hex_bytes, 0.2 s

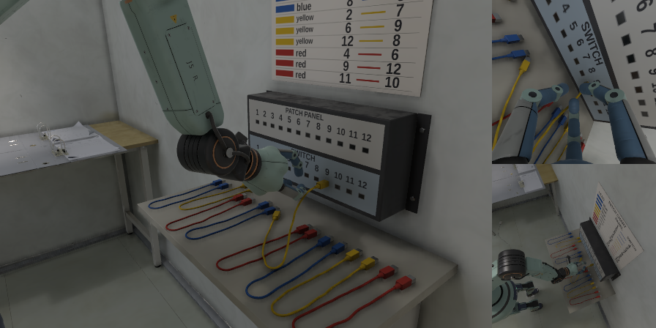R 92 285 689, 62 48 62, 78 -44 -45, 20, tips 0 -18 147, 16 9 147, -16 9 147. Base. Camera 414, -1 34 94, 100 3 0

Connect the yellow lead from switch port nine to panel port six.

7C164089CA4F8196E7DAA800800800800800800800800800800800800
